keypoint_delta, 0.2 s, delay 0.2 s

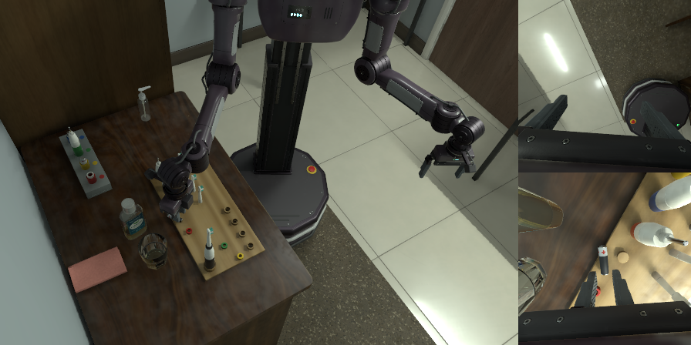R -157 1205 719, 0 100 0, 41 0 91, 23. L 661 1150 870, 0 100 0, -100 0 -4, 110. Base. Camera 1256, 6 80 59, 100 -7 0

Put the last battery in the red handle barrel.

R499503501499499500499499500 L500500500 B500500500
